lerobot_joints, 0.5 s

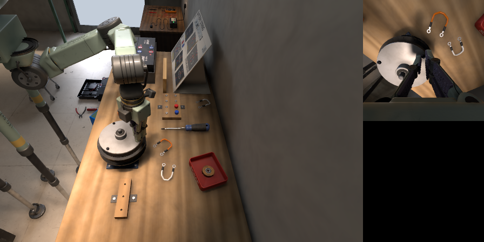R joints -9 111 80 92 69 98 -130, 619 -334 119, 0 0 -100, 69 -72 0, 8. Torso joints 596. Camera 649 -766 636, 18 66 -73, 98 -19 7
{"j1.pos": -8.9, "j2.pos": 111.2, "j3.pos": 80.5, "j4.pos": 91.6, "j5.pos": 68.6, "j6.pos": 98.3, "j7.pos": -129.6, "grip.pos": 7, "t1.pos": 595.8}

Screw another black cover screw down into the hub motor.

{"j1.pos": -9.1, "j2.pos": 106.3, "j3.pos": 75.7, "j4.pos": 92.7, "j5.pos": 72.6, "j6.pos": 102.7, "j7.pos": -64.2, "grip.pos": 5, "t1.pos": 596.1}
